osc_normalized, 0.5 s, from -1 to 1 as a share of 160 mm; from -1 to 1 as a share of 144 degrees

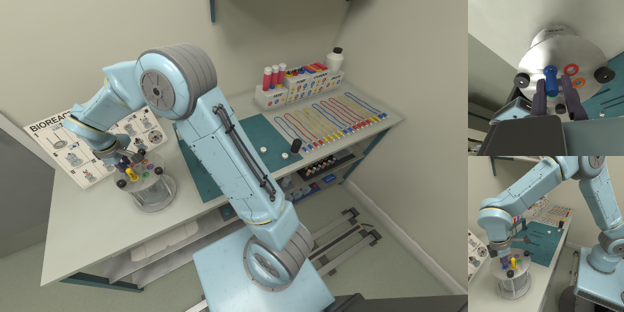R 489 321 210, 1 2 -100, 87 -49 -1, 22. Base. Camera 8 151 710, 56 -28 -78, -45 -90 0

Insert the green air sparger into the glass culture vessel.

[0.008, -0.018, 0.174, 0.000, 0.000, 0.000, 0.21, 0.000, 0.000, 0.000]
